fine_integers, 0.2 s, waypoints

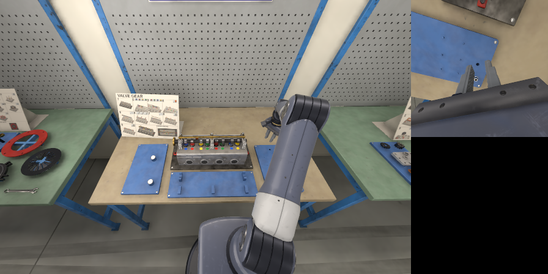R 601 -225 122, -1 1 -100, 83 56 -1, 24. Base. Head 0 48. Camera 21 153 778, 67 0 -74, 0 -100 0
60116,-22512,12189,-14567,-27625,-50,2447,0,0,0,13,8378

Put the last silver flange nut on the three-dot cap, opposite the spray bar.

60918,-26923,9402,-12128,-28849,-84,2447,4,-1,0,3,8366
